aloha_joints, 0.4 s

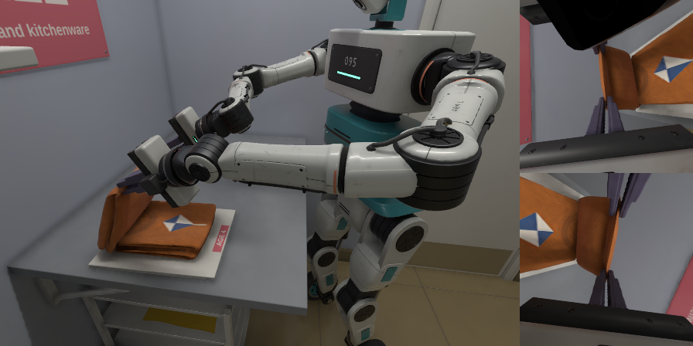R joints 77 1 -88 73 18 -100 4, 654 -56 197, 75 -44 -49, 46 -19 87, 6. L joints 78 37 -87 76 -84 22 -95, 706 71 198, 62 -64 -46, -46 18 -87, 7. Torso joints 403. Base. Camera 590 619 503, -28 -83 -49, -95 31 1
[1.360, 0.640, -1.520, 1.330, -1.460, 0.378, -1.656, 0.05, 1.349, 0.009, -1.539, 1.280, 0.311, -1.750, 0.072, 0.05, 0.403, 0.000, 0.000, 0.000]

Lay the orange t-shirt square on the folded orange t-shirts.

[1.335, 0.709, -1.568, 1.433, -1.545, 0.330, -1.569, 0.05, 1.295, -0.002, -1.560, 1.331, 0.289, -1.796, 0.126, 0.05, 0.403, 0.000, 0.000, 0.000]
